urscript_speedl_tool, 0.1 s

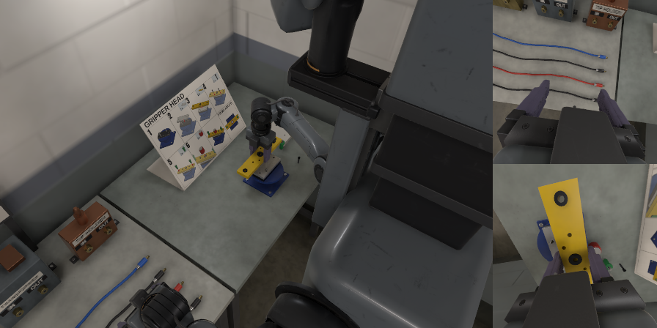R 50 996 904, 0 100 -1, -81 1 58, 48. L -243 861 303, -46 83 33, 58 0 81, 94. Base. Camera 1116, 0 76 65, 100 0 0

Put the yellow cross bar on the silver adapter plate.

speedl(in_tool([0.000, 0.000, 0.000, 0.00, 0.00, 0.00]), a=5) # right
rq_move(152) # right
speedl(in_tool([0.000, 0.000, 0.000, 0.00, 0.00, 0.00]), a=5) # left
rq_move(0) # left
set_base([-0.128, -0.005, 0.00])
